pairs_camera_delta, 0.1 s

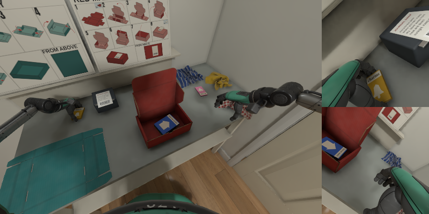R 286 20 553, -3 63 78, -50 -68 53, 70, tips 16 4 124, 21 89 125, 4 89 125, -12 90 122, -28 92 108. L -471 33 699, 4 64 77, 17 75 -63, 78, tips 15 -2 125, 21 -93 126, 4 -96 125, -13 -95 122, -27 -95 107. Base. Head 0 45. Camera 1362, 0 -66 -75

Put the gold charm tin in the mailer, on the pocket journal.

R: position x=+0 y=+0 z=+1 grip=-1 thumb thumb_x=+0 thumb_y=+0 thumb_z=+0 index index_x=+0 index_y=+0 index_z=+0 middle middle_x=+0 middle_y=+0 middle_z=-1 ring ring_x=+0 ring_y=+0 ring_z=+0 little little_x=+0 little_y=+0 little_z=+0 | L: position x=-1 y=-6 z=-6 rotation rx=+0.3 ry=-0.1 rz=+0.0 grip=-16 thumb thumb_x=+1 thumb_y=-8 thumb_z=+0 index index_x=+0 index_y=+5 index_z=+0 middle middle_x=+0 middle_y=+1 middle_z=+0 ring ring_x=+0 ring_y=+0 ring_z=+0 little little_x=+0 little_y=+2 little_z=+1 | base forward=+0 left=+0 turn_left=+0.0
